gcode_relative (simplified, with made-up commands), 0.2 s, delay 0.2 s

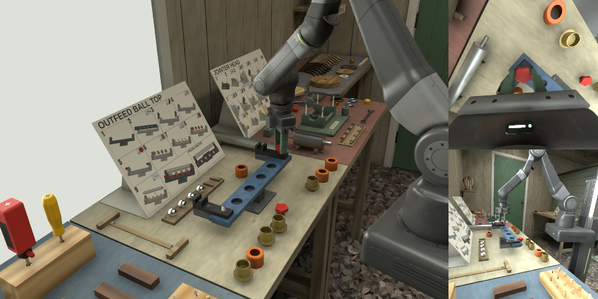R 557 -95 97, 0 0 -100, -87 50 0, 33. Base. Camera -100 785 633, 65 -62 -44, -71 -70 -4

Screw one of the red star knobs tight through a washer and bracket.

G91 G1 X-0.1 Y-0.3 Z0.0 A0.0 B0.0 C-6.1 S23.3
